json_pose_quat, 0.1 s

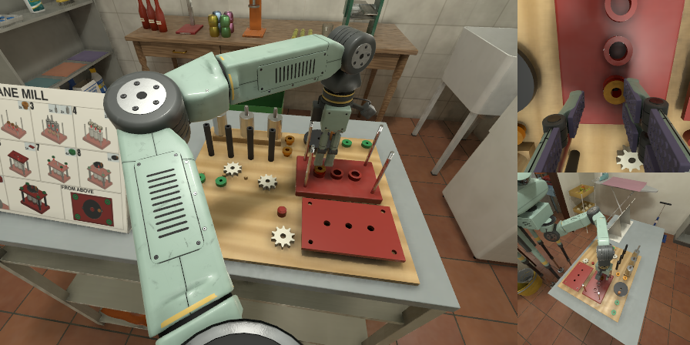R 676 -255 92, 0 0 -100, -96 28 0, 38. Base. Head -10 45. Camera 236 -13 493, 70 -12 -70, -17 -99 0
{"arm": {"position": [0.676, -0.255, 0.092], "rotation": [0.001, 0.602, -0.799, -0.002], "gripper": 0.038}, "base": [0.000, 0.000, 0.000], "head": [-0.168, 0.781]}

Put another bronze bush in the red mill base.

{"arm": {"position": [0.715, -0.270, 0.093], "rotation": [-0.009, 0.622, -0.783, -0.011]}}
